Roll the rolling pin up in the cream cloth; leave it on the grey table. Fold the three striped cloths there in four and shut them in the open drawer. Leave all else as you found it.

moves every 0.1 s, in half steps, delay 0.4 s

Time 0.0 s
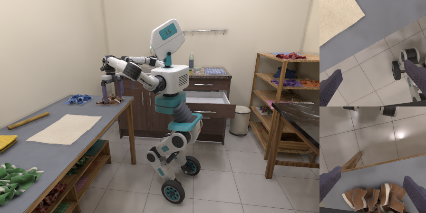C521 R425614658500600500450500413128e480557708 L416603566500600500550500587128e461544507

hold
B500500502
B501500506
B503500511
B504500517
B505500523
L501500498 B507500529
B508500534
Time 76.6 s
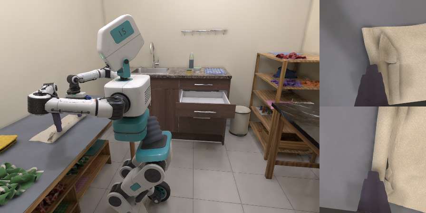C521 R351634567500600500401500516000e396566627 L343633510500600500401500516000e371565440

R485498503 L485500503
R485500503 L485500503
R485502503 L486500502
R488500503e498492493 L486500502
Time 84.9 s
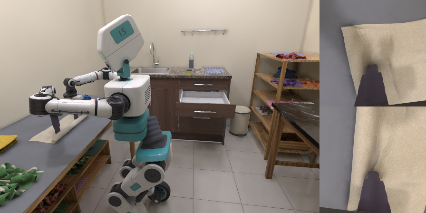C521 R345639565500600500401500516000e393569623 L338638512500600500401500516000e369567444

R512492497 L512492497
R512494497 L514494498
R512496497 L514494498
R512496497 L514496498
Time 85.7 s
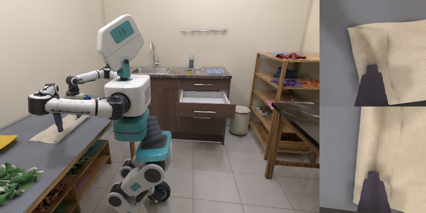C521 R351635564500600500401500516000e394567625 L344635511500600500401500516000e370566441

R514500498 L514500498
R515500497 L514498498
R515500497 L514498498
R514500498 L515500497
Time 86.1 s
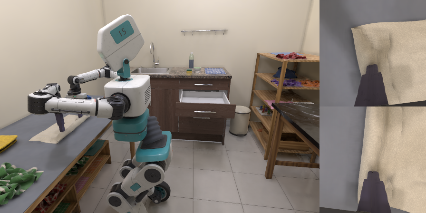C521 R354634563500600500401500516000e395565626 L347634511500600500401500516000e371564440

R514500498 L515502497
R514500498 L514500498
R514500498 L514500498
R512500497 L515500497
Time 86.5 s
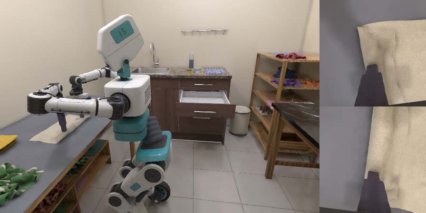C521 R358634563500600500401500516000e396565627 L350634510500600500401500516000e372564439

R514500496 L515500497
R515500497 L514500498
R514500498 L510494500
R514498498 L506488499
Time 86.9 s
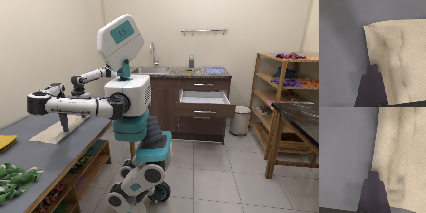C521 R361634562500600500401500516000e397565628 L354634510500600500401500516000e372564437

R510494497 L504486498
R506490499 L506488499
R506488499 L510490497
R507488501 L515494497
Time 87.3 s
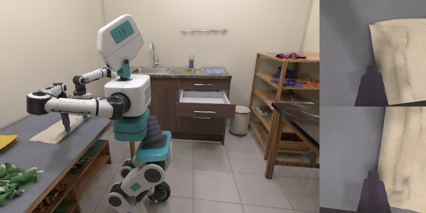C521 R363634562500600500401500516000e397565629 L356634510500600500401500516000e373563436

R510490497 L520496498
R512494497 L522498497
R518496496 L521498496
R521496496 L517498498
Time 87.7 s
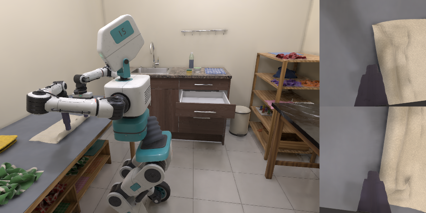C521 R365632561500600500401500516000e398564629 L357631509500600500401500516000e373562436

R520496498
R514498498 L503500500
R508500499
hold
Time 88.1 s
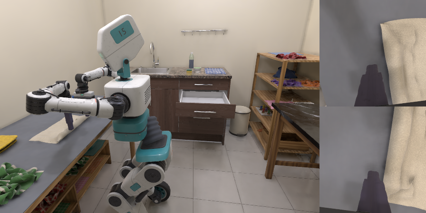C521 R369631561500600500401500516000e398563630 L362630508500600500401500516000e374562434

hold
hold
R489500501 L489500501
R475500503 L476502504
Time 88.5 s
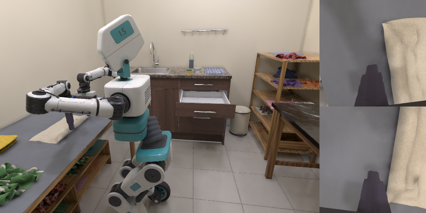C521 R371630561500600500401500516000e399562630 L363630508500600500401500516000e374561434

R462502506 L465502506
R455502508 L459502506e496498512
R453502508 L455500508
R453502508 L453500508
R453502508e491496485 L455502508
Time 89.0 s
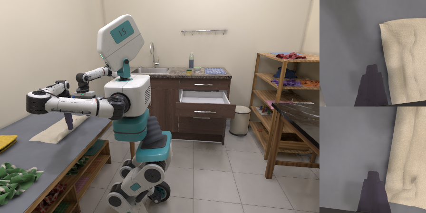C521 R370630561500600500401500516000e398563630 L361630509500600500401500516000e374562435

R457502506 L459502506
R466502504 L468502505
R476504504 L475504503
R485508503 L483508502
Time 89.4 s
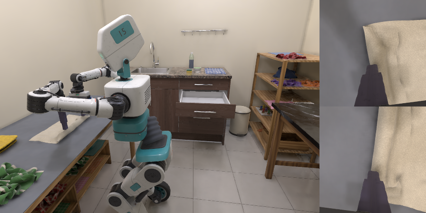C521 R359631562501600500401501516000e396564627 L351631510501600500401501516000e372562438

R490512503 L492512501
R494518501 L494518501
R494522501 L494524501
R494526501 L496526502
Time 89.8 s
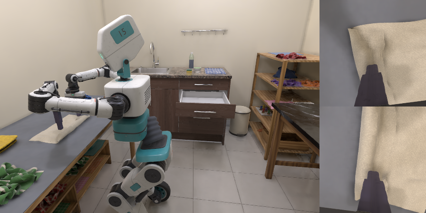C521 R351631564501600500401501516000e395564625 L344631512501600500401501516000e371563442

R497526500 L497524500
R497520500 L497520500
R497516500 L497516500
R504510498 L504510501
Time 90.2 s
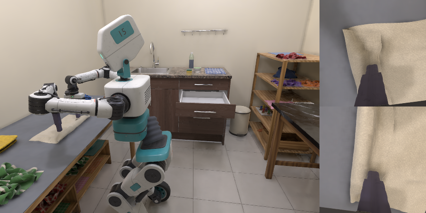C521 R349634564500600500401500516000e394566624 L342634512500600500401500516000e370565442

R511504499 L511504499
R511496499 L512498497
R510492497 L508494499e504488495
R511492499 L508492499
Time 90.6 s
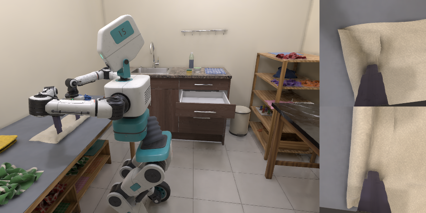C521 R348640564500600500401500516000e393568624 L341640512500600500401500516000e370568442

R511492499 L508490499
R508492499 L507490498
R508492499 L507492498
R510492497 L510494497
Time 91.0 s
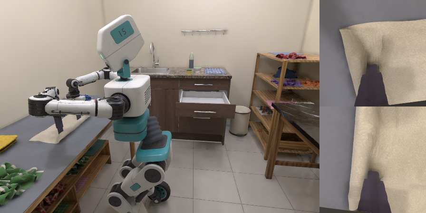C521 R351639564500600500401500516000e394568625 L344640512500600500401500516000e370567441

R511492499 L511494499
R511492499 L510494497
R511494499 L508494499
R512496497 L510494500
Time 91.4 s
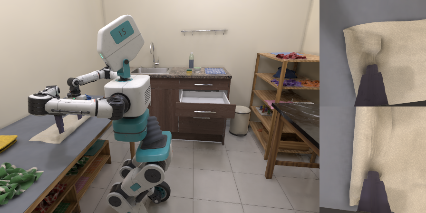C521 R353638563500600500401500516000e395567626 L345638511500600500401500516000e371566441

R512496497 L511494499
R511496499 L510496497
R511496499 L510496497
R512496497 L511496499
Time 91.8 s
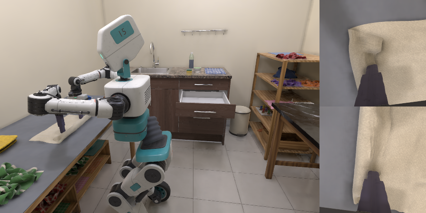C521 R355636563500600500401500516000e395566627 L347637511500600500401500516000e371565440

R511496499 L510496500
R506492499 L506490499
R503486500 L503484500
R501484498 L501484498
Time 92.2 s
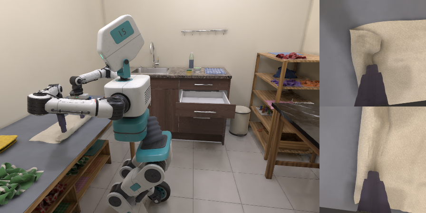C521 R358635563500600500401500516000e396566627 L350635510500600500401500516000e372564439

R503486500 L503486500
R508490499 L508490499
R515496497 L515494497
R524498496 L524498496
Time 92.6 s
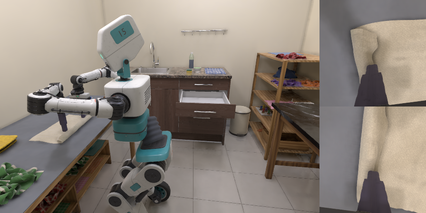C521 R359634562500600500401500516000e396565628 L351634510500600500401500516000e372563438

R532498495 L532500495
R535498494 L535498494
R535500494 L535498494
R529500495 L529500495
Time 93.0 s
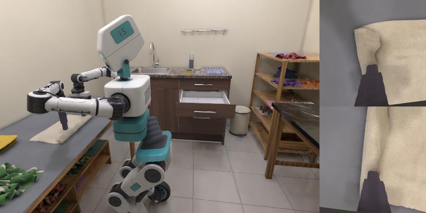C521 R361631562500600500401500516000e397564628 L353631510500600500401500516000e373562437

R522500497 L524500496
R512500497 L514500498
hold
hold
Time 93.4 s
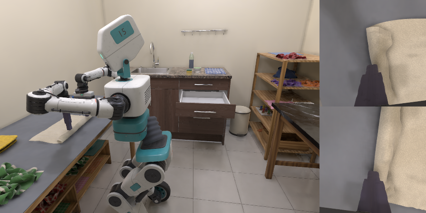C521 R369631561500600500401500516000e399563630 L360631509500600500401500516000e374562435

hold
R499506502 L500508500
R497514500e500498500 L497516500
R497522500 L497522500
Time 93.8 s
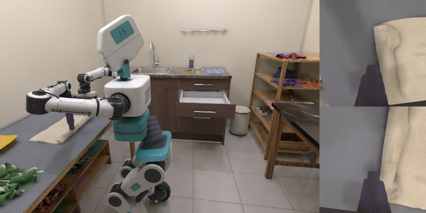C521 R372631560500600500401500516000e399563630 L364631508500600500401500516000e374562434

R496524502 L497524500
R496526502 L497526500e499504502
R494526501 L497524500
R496522499 L497520500
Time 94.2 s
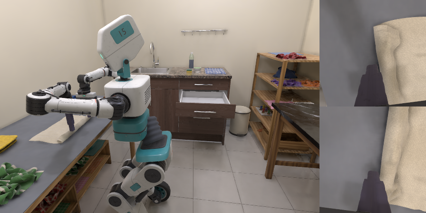C521 R371633560500600500401500516000e399563630 L363633508500600500401500516000e374562434

R497516500 L497516500
R492510501 L492510501
R488504503 L486504502
R486496502 L486496502
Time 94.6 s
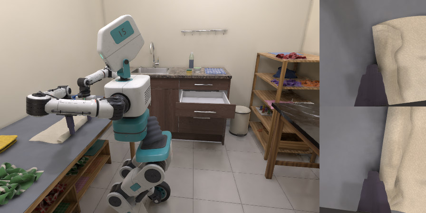C521 R370638561500600500401500516000e398565630 L363638508500600500401500516000e373564434

R488490503 L488490503
R488488503 L488488503
R488488503 L488488503
R486488502 L488488503
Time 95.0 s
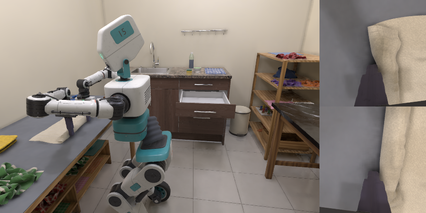C521 R369640561500600500401500516000e398567630 L361640509500600500401500516000e373565435

R486490502 L486490502
R486492502 L486492502
R486492502 L486492502
R486492502 L485494503
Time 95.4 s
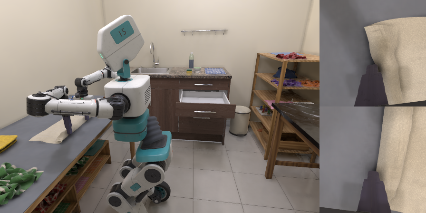C521 R366638561500600500401500516000e397566630 L358637509500600500401500516000e373565436

R485494503 L485494503
R483496502 L485496503
R483496502 L483496502
R485496503 L483498502
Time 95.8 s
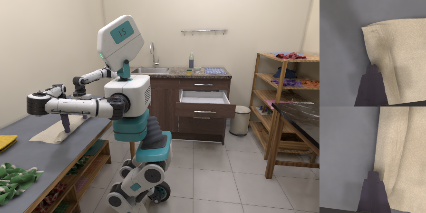C521 R362636562500600500401500516000e397566629 L355636510500600500401500516000e372564437

R483498505 L483498502
R482500504 L485498503
R483500502 L485498503
R485500503 L483500502
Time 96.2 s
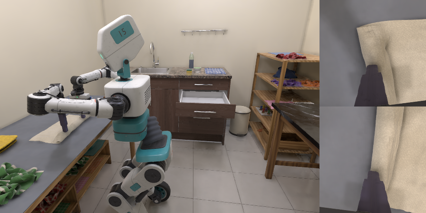C521 R359635562500600500401500516000e396565628 L351635510500600500401500516000e372564438

R483500502 L482500504
R483502502 L482500504
R485502503 L485500503
R490502503 L492500501
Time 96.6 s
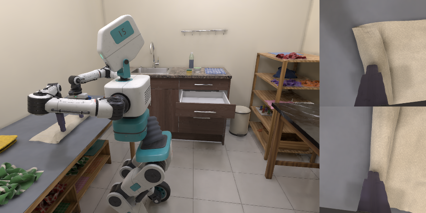C521 R356634563500600500401500516000e396566627 L348634511500600500401500516000e371564439

hold
hold
hold
hold
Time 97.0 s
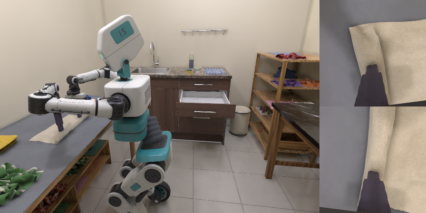C521 R352634564500600500401500516000e395566625 L344634512500600500401500516000e371565441

R500496500 L500494500
R500490500 L500490500
R500486500 L500488500
R501488498 L500488500
R506494499 L506492499
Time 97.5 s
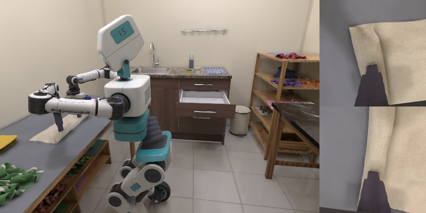C521 R352634564500600500401500516000e395566625 L344634511500600500401500516000e371565441

R510498497 L512498497
R517500498 L521500496
R522500497 L527502495e506492487
R525500497 L531502496
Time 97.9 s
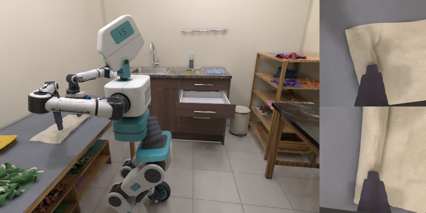C521 R352632563500600500401500516000e395565625 L344632511500600500401500516000e371564441

R524502496 L531502496
R520502498 L527502495
R515502497 L518502496
R510508497 L511508499
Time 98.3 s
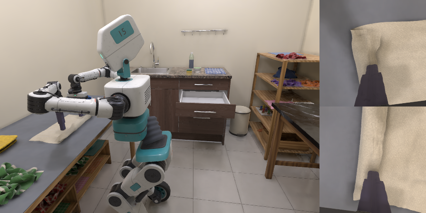C521 R356632563500600500401500516000e396565627 L349632511500600500401500516000e372563439

R504516498 L506516499
R503526500 L504526498
R503530500 L503530500
R504532501 L503530500
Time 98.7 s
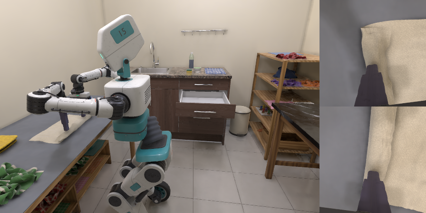C521 R360632562500600500401500516000e397564628 L354632510500600500401500516000e373563437

R502538501 L500538500
R497540500 L493540499
R493542502 L486540502
R493542502e495514496 L478542503499500494500
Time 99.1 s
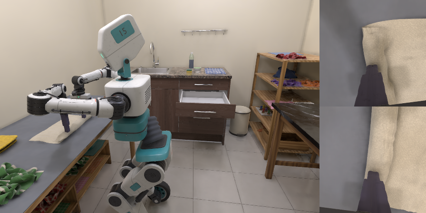C521 R360635562499600500401499516000e396566628 L355635510499600500401499516000e372564437

R493544502e495512496 L476542504
R496544502 L480542502
R499544502 L483542502
R499540502 L485538503
